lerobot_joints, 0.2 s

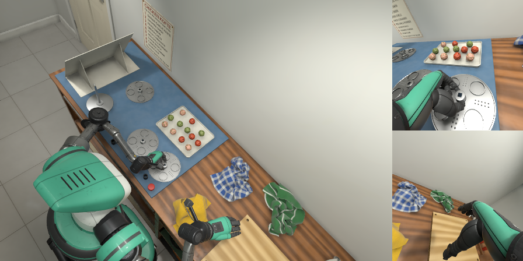R joints 107 98 -49 134 -102 98 -127, 378 -387 304, 21 -11 -97, 88 -41 24, 96, tips 15 -12 123, 21 106 124, 4 106 125, -13 107 122, -28 104 102. L joints 82 40 -86 135 32 -100 132, 441 39 35, 25 -35 -91, -82 -58 0, 12, tips 15 -28 124, 15 -65 125, 6 -44 72, -10 -40 63, -21 -39 57. Torso joints 205. Base. Camera 67 -382 1354, 42 31 -85, 74 -66 13
{"right_j1.pos": 106.7, "right_j2.pos": 98.4, "right_j3.pos": -49.5, "right_j4.pos": 133.9, "right_j5.pos": -101.5, "right_j6.pos": 97.8, "right_j7.pos": -126.9, "right_grip.pos": 100, "right_thumb_x.pos": 15.0, "right_thumb_y.pos": -12.0, "right_thumb_z.pos": 123.1, "right_index_x.pos": 21.1, "right_index_y.pos": 105.7, "right_index_z.pos": 124.2, "right_middle_x.pos": 4.0, "right_middle_y.pos": 106.2, "right_middle_z.pos": 125.3, "right_ring_x.pos": -12.5, "right_ring_y.pos": 106.7, "right_ring_z.pos": 121.6, "right_little_x.pos": -28.1, "right_little_y.pos": 104.4, "right_little_z.pos": 102.2, "left_j1.pos": 82.5, "left_j2.pos": 40.0, "left_j3.pos": -85.9, "left_j4.pos": 134.5, "left_j5.pos": 31.6, "left_j6.pos": -99.5, "left_j7.pos": 131.9, "left_grip.pos": 12, "left_thumb_x.pos": 15.1, "left_thumb_y.pos": -27.8, "left_thumb_z.pos": 124.2, "left_index_x.pos": 15.3, "left_index_y.pos": -65.0, "left_index_z.pos": 125.2, "left_middle_x.pos": 6.5, "left_middle_y.pos": -43.9, "left_middle_z.pos": 71.7, "left_ring_x.pos": -9.8, "left_ring_y.pos": -39.9, "left_ring_z.pos": 63.4, "left_little_x.pos": -20.9, "left_little_y.pos": -39.4, "left_little_z.pos": 57.1, "t1.pos": 205.1, "forward.pos": 0.0, "left.pos": 0.0, "turn_left.pos": 0.0}

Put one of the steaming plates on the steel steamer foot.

{"right_j1.pos": 106.8, "right_j2.pos": 98.4, "right_j3.pos": -49.4, "right_j4.pos": 134.0, "right_j5.pos": -101.5, "right_j6.pos": 97.8, "right_j7.pos": -126.9, "right_grip.pos": 100, "right_thumb_x.pos": 14.9, "right_thumb_y.pos": -11.9, "right_thumb_z.pos": 123.1, "right_index_x.pos": 21.1, "right_index_y.pos": 105.6, "right_index_z.pos": 124.3, "right_middle_x.pos": 3.9, "right_middle_y.pos": 106.2, "right_middle_z.pos": 125.3, "right_ring_x.pos": -12.6, "right_ring_y.pos": 106.7, "right_ring_z.pos": 121.6, "right_little_x.pos": -28.2, "right_little_y.pos": 104.3, "right_little_z.pos": 102.2, "left_j1.pos": 84.3, "left_j2.pos": 40.3, "left_j3.pos": -85.4, "left_j4.pos": 135.0, "left_j5.pos": 33.8, "left_j6.pos": -99.8, "left_j7.pos": 131.8, "left_grip.pos": 0, "left_thumb_x.pos": 16.2, "left_thumb_y.pos": -46.1, "left_thumb_z.pos": 118.6, "left_index_x.pos": 17.6, "left_index_y.pos": -47.1, "left_index_z.pos": 119.3, "left_middle_x.pos": 6.5, "left_middle_y.pos": -43.9, "left_middle_z.pos": 69.5, "left_ring_x.pos": -9.8, "left_ring_y.pos": -40.0, "left_ring_z.pos": 61.3, "left_little_x.pos": -20.4, "left_little_y.pos": -39.4, "left_little_z.pos": 55.1, "t1.pos": 205.1, "forward.pos": 0.0, "left.pos": -0.1, "turn_left.pos": 0.0}
